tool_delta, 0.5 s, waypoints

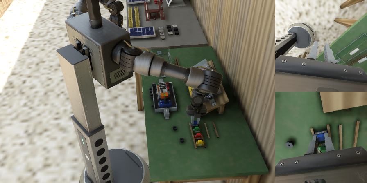R 279 1291 1220, 0 100 0, 100 0 5, 21. L -193 1101 1834, 0 100 0, 86 0 52, 20. Base. Camera 1329, -3 65 76, 100 5 0

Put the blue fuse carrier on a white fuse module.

R559473450500500500480 L500500500 B500500500
